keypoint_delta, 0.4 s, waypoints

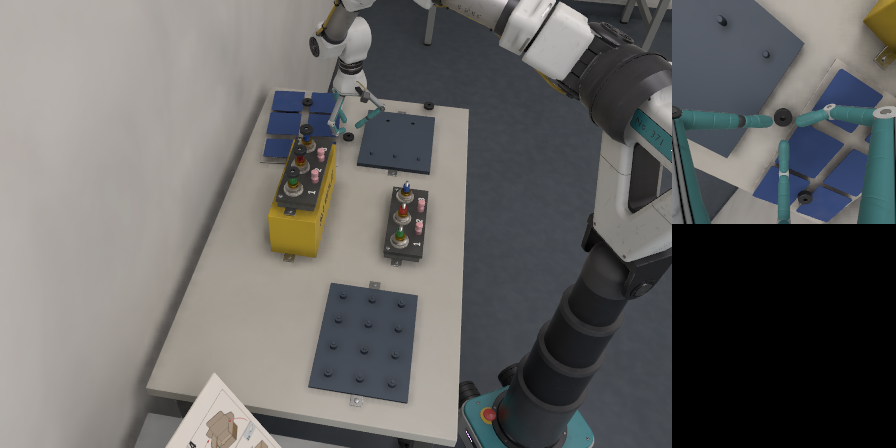R 50 1041 1286, 0 100 0, -100 0 7, 34, tips 0 -23 167, 20 12 168, -21 12 167. Base. Camera 1063, 1 74 67, 100 -2 0

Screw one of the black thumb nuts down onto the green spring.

R499534499506499500497499500t500500500i501500499m501500500
